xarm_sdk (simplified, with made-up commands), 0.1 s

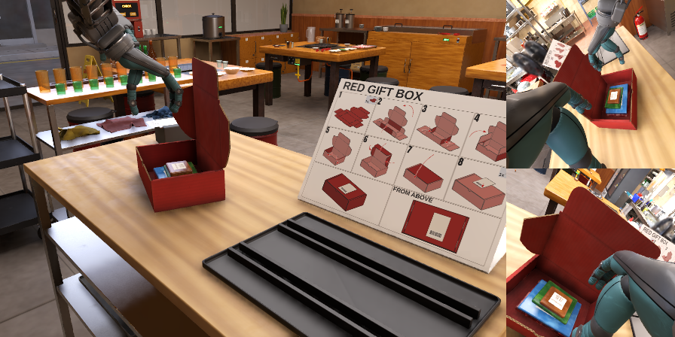R 68 -151 1033, -1 -1 -100, 98 -18 0, 70, tips 15 5 124, 21 89 125, 4 89 125, -13 89 122. L 69 106 1115, 1 2 -100, -42 91 1, 96, tips 15 13 123, 24 -104 125, 6 -107 125, -10 -40 66. Base. Camera -248 -1084 1262, 49 79 -37, 85 -53 -1
right.set_servo_cartesian([67.9, -151.1, 1033.0, -179.7, 0.5, 79.9])
right.set_gripper_position(616)
right.move_thumb(14.8, 4.7, 124.3)
right.move_index(20.9, 89.4, 124.9)
right.move_middle(4.2, 89.3, 125.2)
right.move_ring(-12.8, 89.2, 121.6)
left.set_servo_cartesian([68.9, 106.4, 1114.7, 179.3, 1.1, -155.0])
left.set_gripper_position(850)
left.move_thumb(14.8, 12.5, 122.6)
left.move_index(23.5, -104.1, 124.9)
left.move_middle(6.5, -106.7, 125.0)
left.move_ring(-10.4, -40.5, 65.7)
base.move(0.0, 0.0, 0.0)

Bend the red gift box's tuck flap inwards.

right.set_servo_cartesian([68.0, -151.0, 1052.2, -179.7, 0.5, 79.9])
right.set_gripper_position(614)
right.move_thumb(14.9, 3.9, 124.3)
right.move_index(20.9, 89.2, 124.9)
right.move_middle(4.1, 89.6, 125.2)
right.move_ring(-12.7, 88.6, 121.6)
left.set_servo_cartesian([69.0, 106.4, 1133.2, 179.3, 1.1, -155.0])
left.move_thumb(14.8, 12.6, 122.6)
left.move_index(24.2, -106.1, 124.3)
left.move_middle(6.5, -106.9, 124.9)
left.move_ring(-10.4, -40.4, 65.3)
base.move(0.0, 0.1, 0.0)
